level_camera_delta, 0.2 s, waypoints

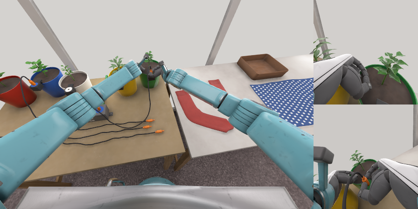R -39 434 534, -85 46 27, 37 15 92, 6, tips 17 32 105, 19 61 107, 6 45 63. L -92 460 612, 47 69 55, 76 0 -65, 0, tips 17 -39 105, 20 -51 108, 6 -44 68. Base. Head 0 54. Camera 591, 0 81 59, 100 0 0

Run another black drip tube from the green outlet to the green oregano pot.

R520491490500500500511t500492501i499508500m500498507 L500480486500500500500t500504500i499493500m500500503 B500500500
